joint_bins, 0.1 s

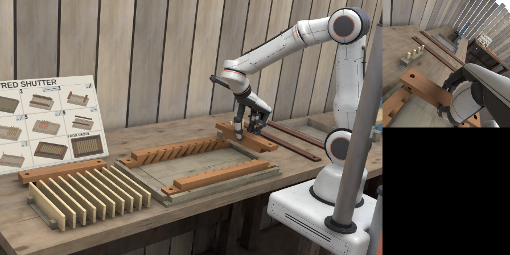R joints -16 6 122 -63 81 102, 495 -20 104, 1 -1 -100, 2 -100 1, 38, tips 21 37 176, 34 96 178, 9 97 177, -14 60 80, -31 60 73. Torso joints 465. Base. Camera -683 1324 725, 70 -63 -33, -64 -76 11

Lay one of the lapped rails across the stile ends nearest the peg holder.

128 128 129 128 128 130 44 128 128 128 128 128 128 128 128 128 128 128 128 128 128 128 128 128 128 128
